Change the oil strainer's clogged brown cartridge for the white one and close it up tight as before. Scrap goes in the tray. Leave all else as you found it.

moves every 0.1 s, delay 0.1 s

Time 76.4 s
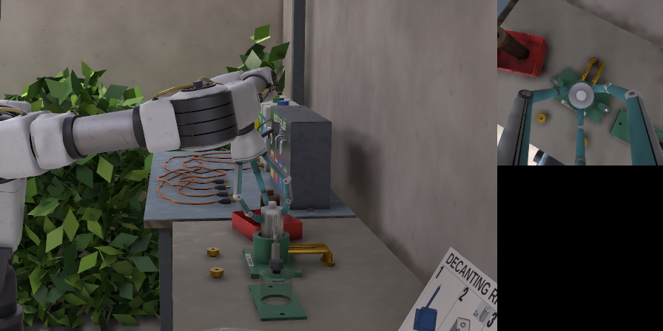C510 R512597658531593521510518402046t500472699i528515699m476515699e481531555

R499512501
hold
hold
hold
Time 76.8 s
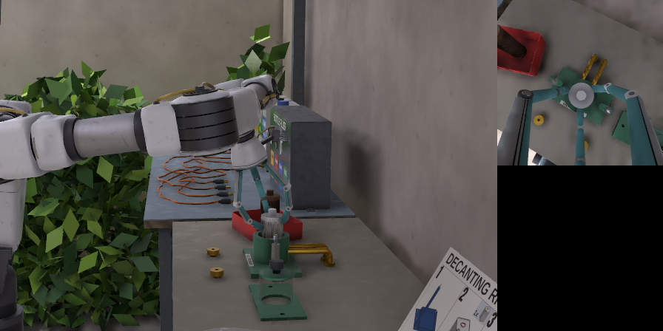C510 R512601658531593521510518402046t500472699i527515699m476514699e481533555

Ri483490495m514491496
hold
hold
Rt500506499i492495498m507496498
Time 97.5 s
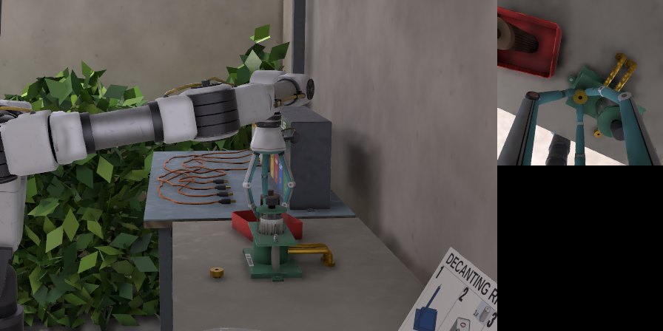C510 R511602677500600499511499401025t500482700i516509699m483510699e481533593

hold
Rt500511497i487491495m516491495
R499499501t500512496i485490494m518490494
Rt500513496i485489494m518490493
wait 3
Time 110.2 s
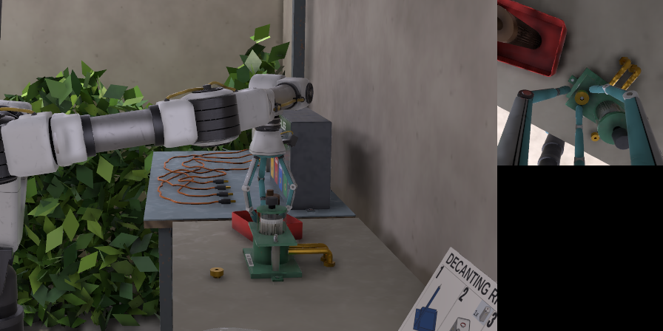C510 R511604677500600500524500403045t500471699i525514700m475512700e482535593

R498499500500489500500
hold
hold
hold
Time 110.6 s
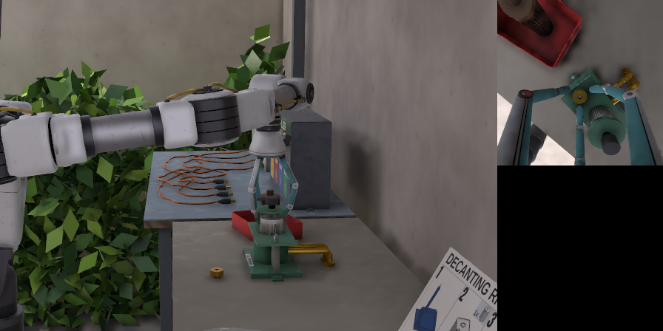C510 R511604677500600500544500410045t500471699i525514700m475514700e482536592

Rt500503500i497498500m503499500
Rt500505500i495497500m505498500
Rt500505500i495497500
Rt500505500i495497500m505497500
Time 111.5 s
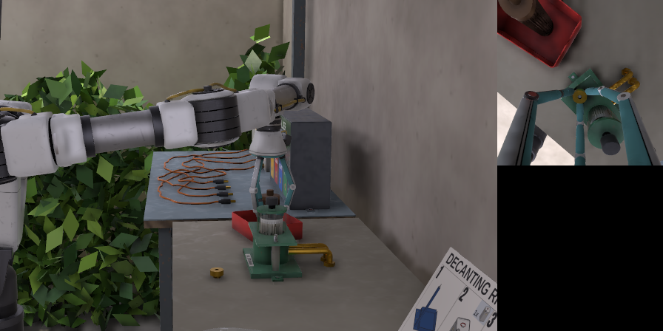C510 R511604676500600500544500410026t500479699i516509700m483510700e482536592

Rt500520493i476486489m523487490
Rt500525491i468482485m531482486
R499498501
R499498501500507500500i469481485m530482486
R499498501500519500500t500520493i473483487m526484488
R499498501500532500500t500516495i478486490m521487491
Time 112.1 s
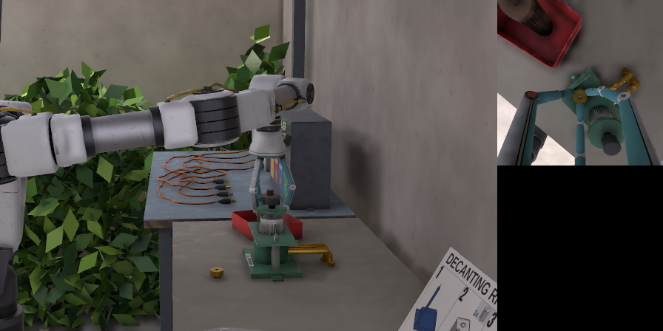C510 R511604677500600500541500409023t500482698i515509699m485509699e482536593

R499498501500540499500i477488490
R499498501500543499500t500518494i472488489m522483490
R499498501500544499500t500521493i468488487m523478489
R499498501500538500500t500523492i464489485m524474487
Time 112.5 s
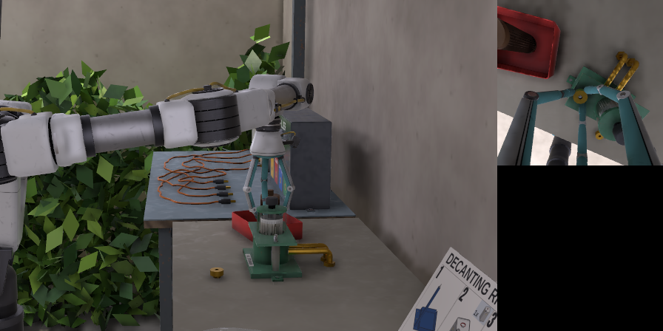C510 R511604677500600500503500400023t500482698i517504699m488514699e482535593

R498498501500526500500i465492486m523472486
Ri464496486m521469486
Ri463498486m519467486
Ri463499486m519465486
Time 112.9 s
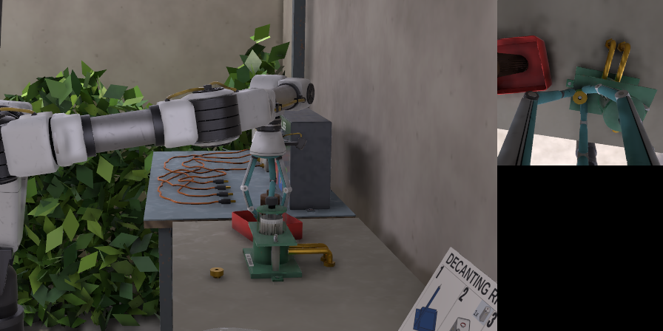C510 R511604677500600500476500403023t500482698i517501699m490515699e482535593

Ri462500486m518464486
hold
Rt500512496i483496494m512484494
Rt500501500i500499500m501501500
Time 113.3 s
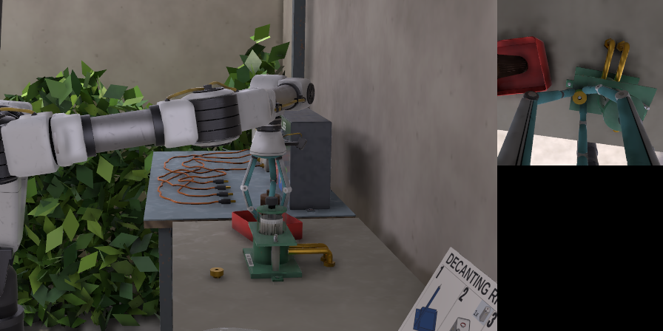C510 R511604677500600500475500403023t500482698i516502699m488514699e482535593

Rt500499500i501500500m500501500
Rt500498500i501501500m499500500
Rt500498500m498500500
Rt500498500i501501500m497500500
Rt500495501i505508500m491500500
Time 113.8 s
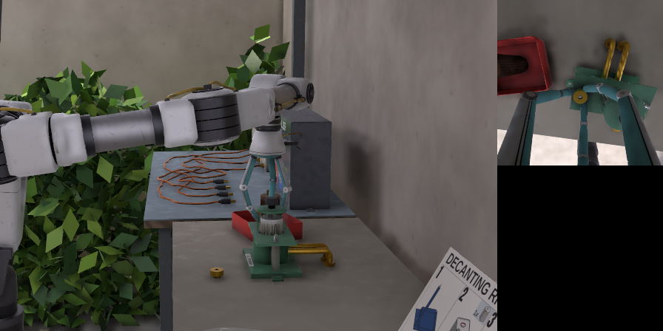C510 R511604677500600500475500403029t500479699i520503700m487517699e482535593

Ri505510499m492498500
Ri502508499m494497500
Rt500499500i500503500
Rt500499500i499501501m498499500
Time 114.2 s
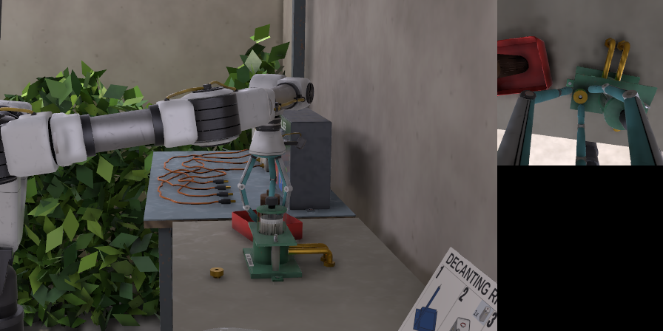C510 R511604677500600500475500403039t500475700i524512699m479514699e482535593

Rm499499500
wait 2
R499488500t500497500i502501500m498501500
R498475500500501500500
R496456496500506500500m498501500
R491444490500511500500i500501500
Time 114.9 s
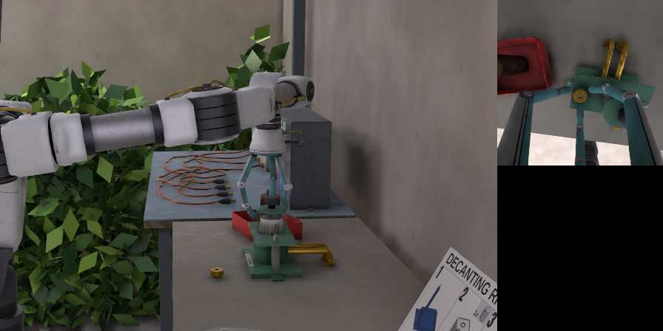C510 R511602677500600500475500403044t500471700i525514700m476514699e481534593

R483441478500515500500
R475445465500517500500e498468461
R467459452500518500500e500475447
R461472444500518500500
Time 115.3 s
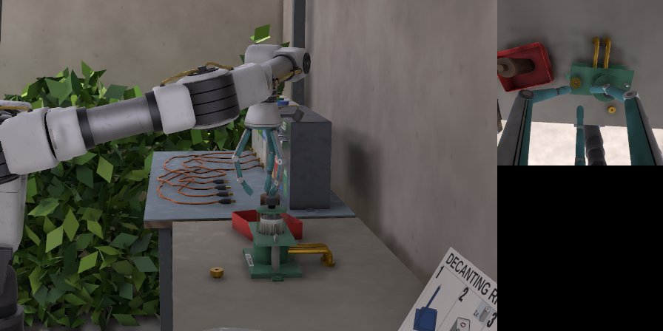C510 R508585672500600500463500407045t500471700i525515700m475515699e481525587

R458488439499519501500
R457501439499519501500
R459519442499519501500
R462534448500518501500
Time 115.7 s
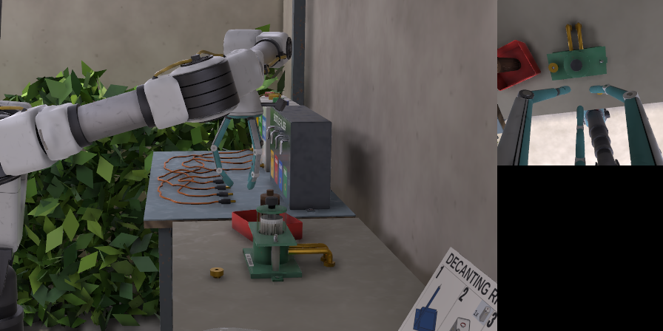C510 R496579654501600500445501416045t500471700i525515700m475515699e480521567

R469550458500518501500
R476561468500518501500
R483567479499518501500
R489568487499517501500
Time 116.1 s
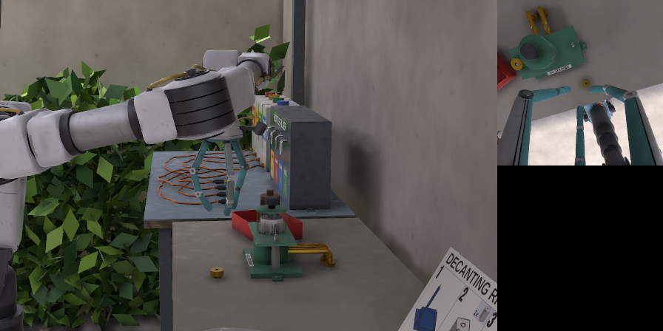C510 R486592640501600501430501428045t500471700i525515700m475515699e479527551

R493559494499513500500
R496547497500509500500e501520494
R497530499e500512496
Re500508497
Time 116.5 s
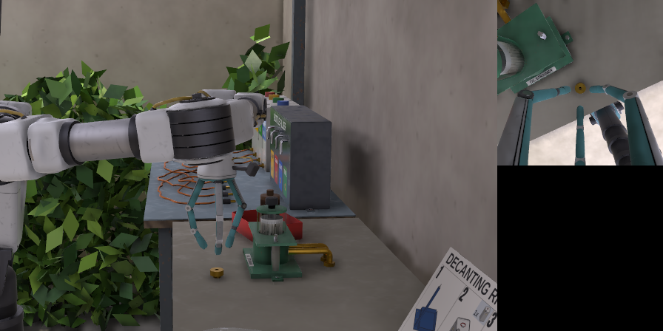C510 R483611636500600500420500440045t500471700i525515700m475515699e480536548

hold
hold
hold
hold
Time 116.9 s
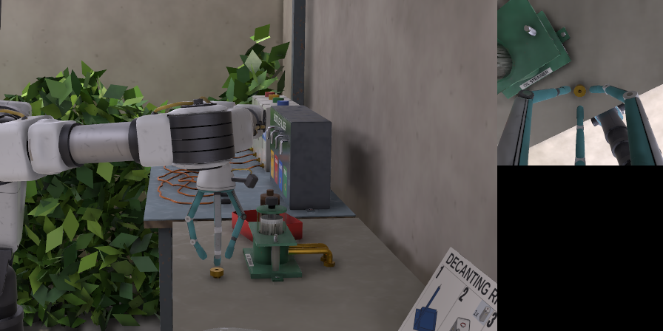C510 R483615636500600500419500441045t500471700i525515700m475515699e480537548

R500508501
R501516502
R501522501
R500520501
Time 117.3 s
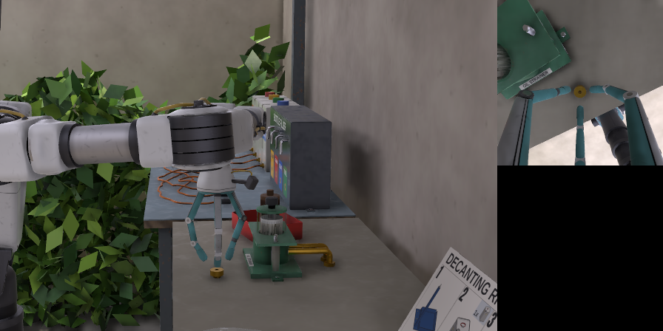C510 R483616636500600500419500441045t500471700i525515700m475515699e480538548

R499514501
hold
hold
hold
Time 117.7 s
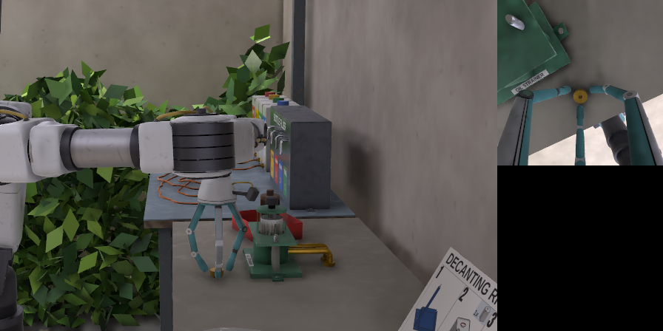C510 R484622636500600500419500441045t500471700i525515700m475515699e480541548

hold
Rt500503500i497498500m502499500
Rt500505500i495497500m504497500
Rt500505500i495497500
Rt500505500i495497500m504498500
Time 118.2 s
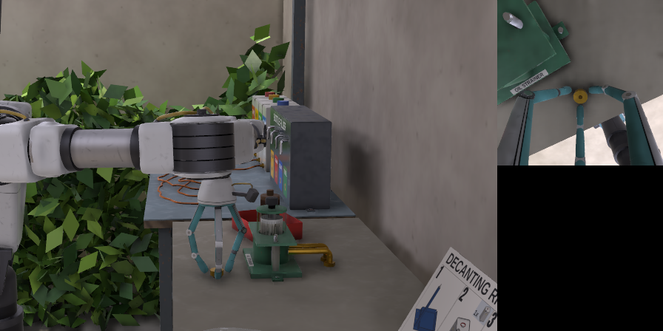C510 R484623636500600500419500441040t500474700i522513700m477513699e480541548

Rt500505500i495497500m504498500
Rt500505500i495497500m504498500
Rt500505500i495497500m504498500
Rt500501500i498499499m501500500
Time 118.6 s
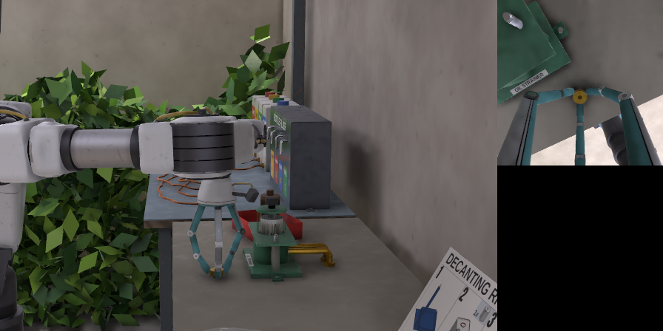C510 R484623636500600500419500441027t500481700i516510700m482511700e480541548

Rt500505498i492495497m507496498
Rt500511496i485491494m514492495
Rt500514495i481489493m518489493
hold
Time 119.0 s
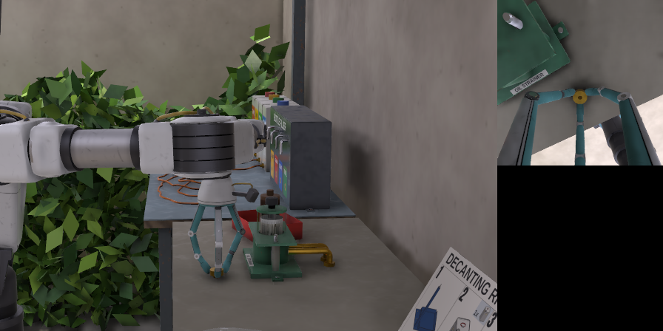C510 R484623636500600500419500441024t500482699i515509700m483510699e480541548

Rt500508498i488492496m512493496
Ri488492495
hold
hold
